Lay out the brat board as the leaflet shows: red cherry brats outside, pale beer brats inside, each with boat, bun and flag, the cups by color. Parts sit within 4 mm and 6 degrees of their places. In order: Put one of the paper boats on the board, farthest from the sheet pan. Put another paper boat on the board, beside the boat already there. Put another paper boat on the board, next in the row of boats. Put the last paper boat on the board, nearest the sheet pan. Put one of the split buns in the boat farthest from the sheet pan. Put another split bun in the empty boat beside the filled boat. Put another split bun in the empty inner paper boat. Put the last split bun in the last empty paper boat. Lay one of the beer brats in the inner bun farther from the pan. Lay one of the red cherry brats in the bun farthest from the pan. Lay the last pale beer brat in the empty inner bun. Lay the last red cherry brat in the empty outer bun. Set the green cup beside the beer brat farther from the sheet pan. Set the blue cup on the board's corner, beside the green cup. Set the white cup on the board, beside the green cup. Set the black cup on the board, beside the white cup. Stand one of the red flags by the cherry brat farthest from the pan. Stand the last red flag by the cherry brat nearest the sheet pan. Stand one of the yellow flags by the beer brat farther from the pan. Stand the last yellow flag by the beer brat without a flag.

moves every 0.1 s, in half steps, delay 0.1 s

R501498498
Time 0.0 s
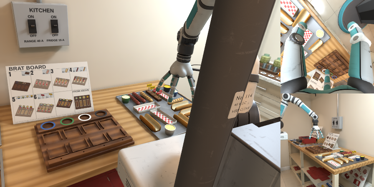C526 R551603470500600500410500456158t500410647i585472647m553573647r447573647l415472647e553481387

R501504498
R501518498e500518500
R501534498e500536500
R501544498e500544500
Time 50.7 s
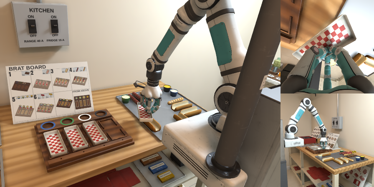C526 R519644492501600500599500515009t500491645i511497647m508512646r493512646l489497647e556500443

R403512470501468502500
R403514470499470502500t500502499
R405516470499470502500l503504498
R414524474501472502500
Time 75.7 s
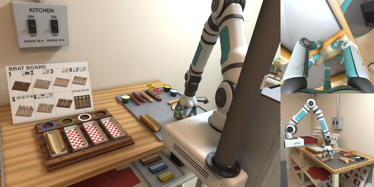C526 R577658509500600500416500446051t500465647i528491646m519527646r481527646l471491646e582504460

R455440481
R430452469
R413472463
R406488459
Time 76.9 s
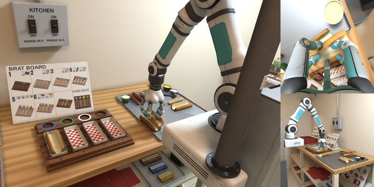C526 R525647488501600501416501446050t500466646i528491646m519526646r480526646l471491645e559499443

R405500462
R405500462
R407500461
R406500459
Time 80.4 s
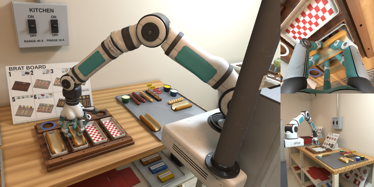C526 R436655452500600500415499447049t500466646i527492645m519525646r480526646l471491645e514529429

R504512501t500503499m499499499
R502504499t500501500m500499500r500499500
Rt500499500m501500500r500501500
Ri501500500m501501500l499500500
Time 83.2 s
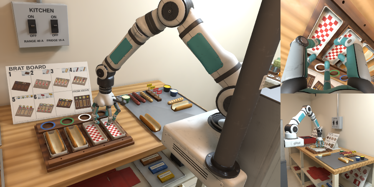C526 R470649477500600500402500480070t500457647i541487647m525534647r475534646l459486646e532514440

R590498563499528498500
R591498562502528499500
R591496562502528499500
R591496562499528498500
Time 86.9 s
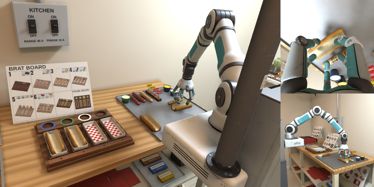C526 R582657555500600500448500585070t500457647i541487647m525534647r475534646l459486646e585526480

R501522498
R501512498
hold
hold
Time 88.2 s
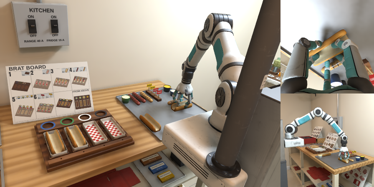C526 R582663555500600500448500585054t500464647i529490646m520528646r480528646l470490646e584529482

Rm498496499
hold
hold
R499484498
R499468496
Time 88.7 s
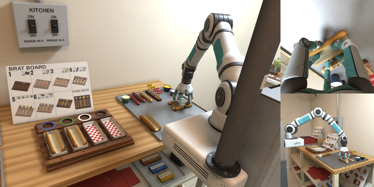C526 R582663555500600500447500585052t500465647i528491645m519527646r481527646l471490645e584529482

R489452491500496500500r500497499
R476446480500490500500
R453454463500482500500
R430468447500474500500
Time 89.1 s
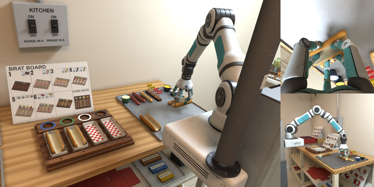C526 R579654553500600500445500583051t500465647i528491645m519527646r480526645l471490645e583522478

R417482440500470500500
R414490436500468500500
R416494436498468501500
R417496438498470501500
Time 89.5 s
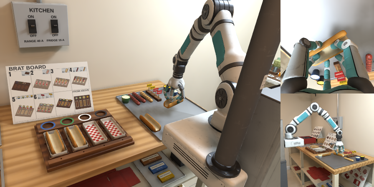C526 R562650541500600501428500569051t500465646i528491645m519526646r480526645l471490645e575514470

R417498438501470502500
R416496436501468502500
R417496438498470501500
R417496438498470501500
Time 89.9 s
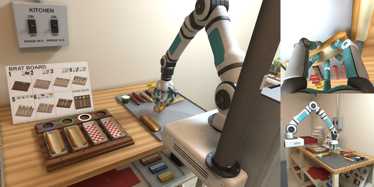C526 R543649528500600501413500550050t500465646i528491645m519526646r480526645l471490645e566510463

R417496438499470502500
R419496437501468502500
R417496438500468500500
R417498438498470501500
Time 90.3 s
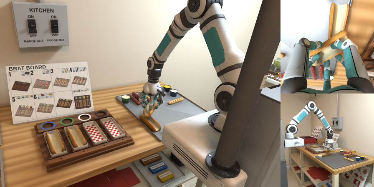C526 R524649514500600501404500528050t500466646i528491645m519526646r480526645l471490645e558508457

R417496438499470502500
R419496437499470502500
R419496437500470500500
R419496439500470500500m500497499r501499500
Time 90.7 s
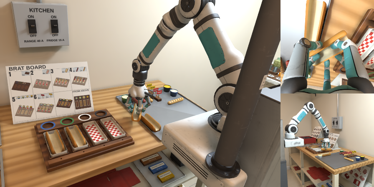C526 R505648500500600500400500505050t500466646i528491645m519526646r480526645l471490645e549508450

R419496439499468502500
R417496440499468502500
R417496438499470502500
R417496438501470502500
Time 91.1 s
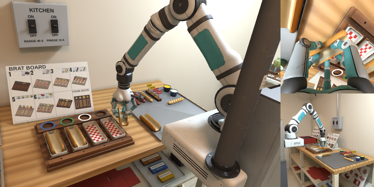C526 R486648487500600500402500481050t500466646i528491645m519526646r481526646l471490645e540510444

R419496437500470500500
R419498439498470501500
R425502444499470502500
R434506449501474502500
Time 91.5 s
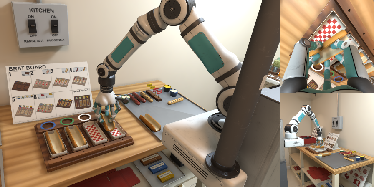C526 R468648473501600500409500459050t500466646i528491645m519526646r481526646l471490645e531514438

R455512465500484500500
R476514480498492501500
R492508492
R499502498501500502500
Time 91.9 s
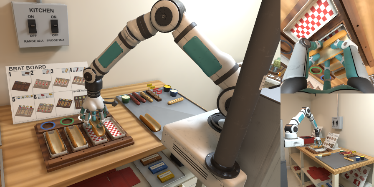C526 R456651465501600500415500447050t500466646i528491645m519526646r481526646l471490645e525518434

hold
hold
hold
hold
R506496500
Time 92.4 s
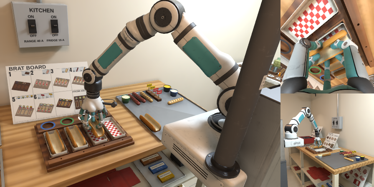C526 R456651465500600500415500447050t500466646i528491645m519526646r481526646l471490645e524519434

Rt500504499m499499500r500498500l500500501
hold
hold
hold
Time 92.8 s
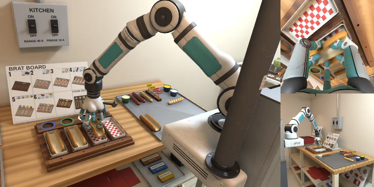C526 R456651465500600500415500447050t500466646i528491645m519526646r480526646l471490645e525518434

R502508499
R502518499
R502524499
R502522499
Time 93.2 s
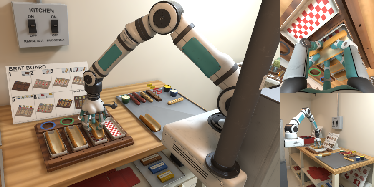C526 R456655465500600500415500447050t500466646i528491645m519526646r480526646l471490646e523521435

R504518499
R504512499t500503499
R504506499t500501500m500499500r500499500
Rt500499500m500501500r500501500
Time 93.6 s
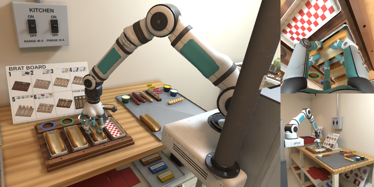C526 R456658465500600500415500447050t500466646i528491645m519526646r480526646l471490646e522522436

R502498499i501500500m501501500r499501500l499500500
Rt500499500i502500500m501501500r499501500l498499500
Rt500499500i502499500m501501500r499501500
Rt500497500i504499500m502503500r498503500l496499500
Rt500494500i507498501m504505500r497505500l493498501
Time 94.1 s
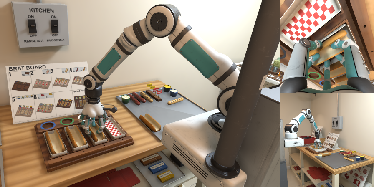C526 R456658465500600500415500447054t500464647i529490645m520528647r479528646l470490646e522522436

Rt500496500i507498501l493498501
Ri506498501
hold
hold
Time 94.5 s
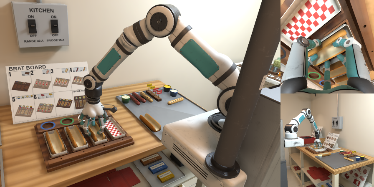C526 R456658465500600500415500447064t500459647i537488646m523532647r477532646l463488646e522522436

R502484499i501499501
R507468502t500499500i503499501m501501500r499502500l497499500
R526460512t500498500i503499500m502502500r498503500
R549462522t500498500i503499500l497499500
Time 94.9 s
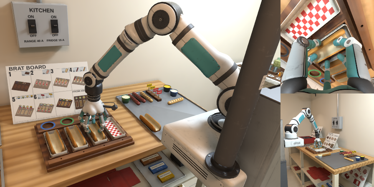C526 R457654465500600500415500447066t500459647i539487647m524533647r476533646l461487646e523521435

R573472534
R590484542
R596492547
R598496548
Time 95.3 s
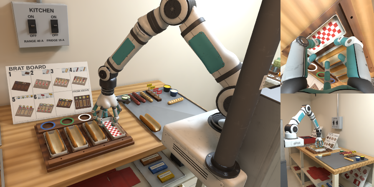C526 R474649473499600500415499447070t500457647i541487646m525535647r475535646l459487647e532512438

R598496548
R597496546
R597496546501498498500
R597496546
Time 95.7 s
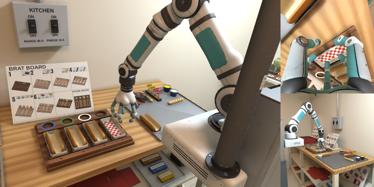C526 R495649484500600500415499447070t500457647i541487646m525535647r475535646l459487647e543507442

R597498546
R597498546500500500500
R593502543
R581506538
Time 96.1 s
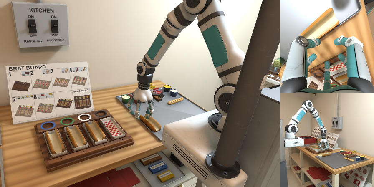C526 R516649494499600500416499446070t500457647i541487646m525535647r475535646l459487647e553504447

R557512526
R533516516
R514510507
R504502501
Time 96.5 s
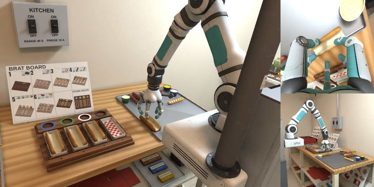C526 R527652500500600500416500446070t500457647i541487646m525535647r475535646l459487647e558504452

hold
hold
hold
R502512499
R501526498
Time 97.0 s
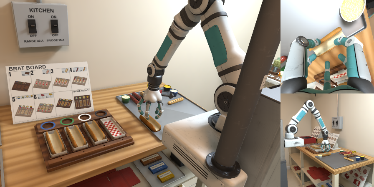C526 R527652500500600500416500446070t500457647i541487646m525535647r475535646l459487647e558505452

R502534499
R502536499
R504532499
R503524497
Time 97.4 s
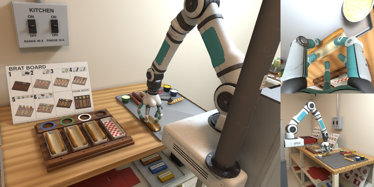C526 R526659500500600500416500446070t500457647i541487646m525535647r475535646l459487647e555509456

R504512499
R502502499
R502498499
Rt500502500i499500500m499499500r501499500l501501500
Rt500506500i495502500m497496500r503496500l505502500
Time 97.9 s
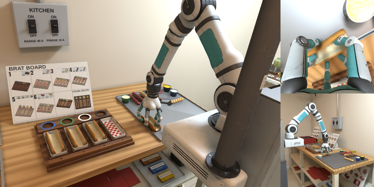C526 R527663499500600500416500446070t500457647i541487646m525535647r475535646l459487647e554511458

Rt500509500i492503500m495493500r505493500l508503500
Rt500506500i490503500m494492500r506492500l510503500
Rt500501500i495501500m497496500r502496500l505501500
Ri495501500m500500499r499500500l505501500
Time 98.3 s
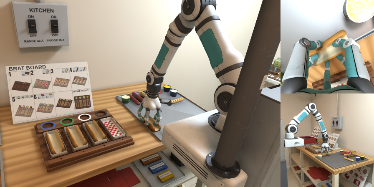C526 R527663499500600500416500446056t500464647i533489647m521529647r479529647l467490647e554511458

Rt500505498i497501499m497496498r502497499l503501499
Rt500507498
Rr503496499
Rt500505499
Rm498496499
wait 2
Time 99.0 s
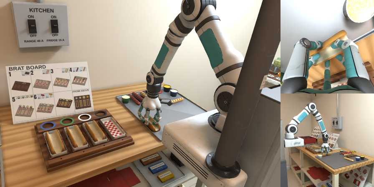C526 R527663499500600500416500446052t500465647i529490646m520528646r480528646l471490646e554511458

R502484499
R499468498
R483458490
R459456480
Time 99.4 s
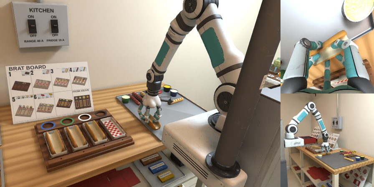C526 R526659499500600500416500446051t500466647i529490646m520527646r480527646l471490646e555509456

R431464469
R412474460
R405482455
R405484455m499498500r500497499
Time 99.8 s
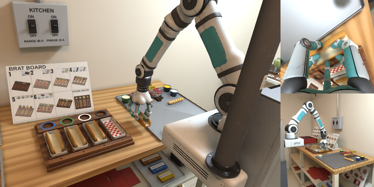C526 R509652492500600500416501446051t500466647i529490646m520527646r480527646l471491646e551506449

R405486455
R406488457498502501500
R410492458
R419498462
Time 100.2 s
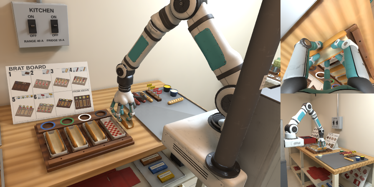C526 R485649481501600500415501447051t500466647i529490646m519527646r480526646l471491646e539509442

R445506473501500502500
R469512486
R488506495
hold
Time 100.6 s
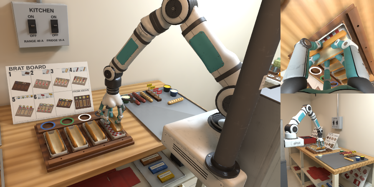C526 R477651477501600500415501447051t500466647i529491646m519527646r480526646l471491646e534512440

R504498499
Rt500505498i498501499m499496499r502497499l502501499
R502500499
R502508499501500502500
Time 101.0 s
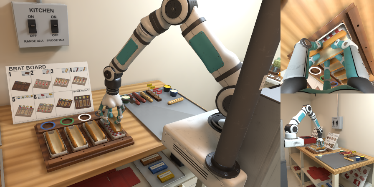C526 R477651477500600500415500447050t500467646i528491645m519526646r480526646l472491645e534513440

R501516498
R503520497
R503522497
R502520499
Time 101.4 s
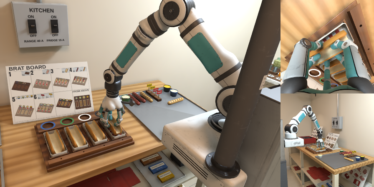C526 R476655477500600500415500447049t500467646i528491645m520526646r480526646l472491645e533514441

R502514499t500503499m499498499r501498499
Rt500501500m500499500r500499500
Rt500499500m500501500r500501500
Ri501500500m501501500r499501500l499500500
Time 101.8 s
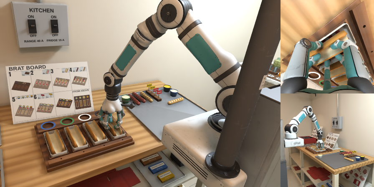C526 R476658477500600500415500447050t500466647i527491645m520526646r480526646l472491645e531516442

Rt500499500i502499500m501501500r499501500l498499500
Rt500499500m501501500r499501500
Rt500497500i504499500m502503500r498503500l496499500
Rt500494500i507498501m504505500r497505500l493498501
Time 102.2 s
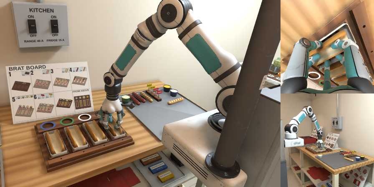C526 R476658477500600500415500447053t500464647i529491645m520528647r480527646l471491645e531516442

Ri507498501r497505500l493497501
Rt500497500i506498501m502503500l494498501
hold
Ri503499501l497499501
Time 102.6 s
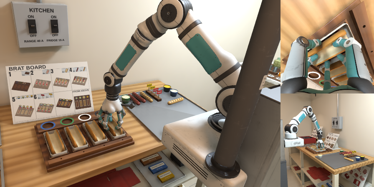C526 R476658477500600500415500447064t500459647i536489646m524532647r477532646l464488646e531516442

Rr500500501
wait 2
R502490499
R502480499
R504466499
R504458499
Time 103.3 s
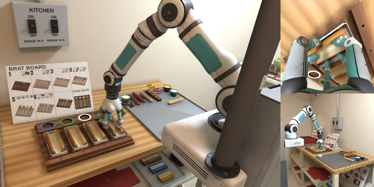C526 R476656477500600500415500447065t500459647i538488647m524532647r476533647l462488647e532515442

R502464499
R502474499
R502486499
hold
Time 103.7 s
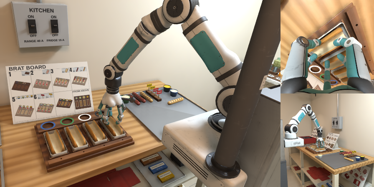C526 R476649477500600500415500447065t500459647i538488647m524532647r476533647l462488647e535511440

hold
Rm500501500
Rt500493502i510496502m504506502r496506502l490497502
Rt500479504i535488503m513519504r486519504l465488502
Rt500463503i554482496m522530503r478530502l446482495
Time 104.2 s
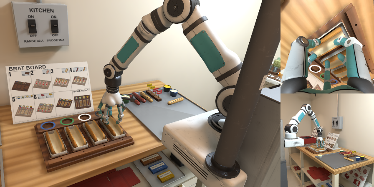C526 R476649477500600500415500447073t500455648i544486648m526536648r474536648l456486648e535511440

Rt500460498i555482486m522530499r478530498l445482486
Rm517523496r483523496l459487481
Rt500486496i518494489
Ri512496490l488496491
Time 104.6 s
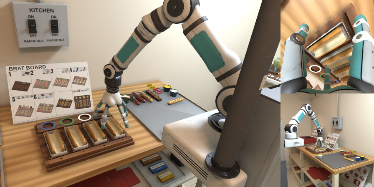C526 R476649477500600500415500447156t500413648i602467638m550569648r450569648l396466636e535511440

Ri509497492l495498496
Rm501501499l497499498
R505498503t500505500m499499499r501499499
R510496514t500509500m497496499r503496499
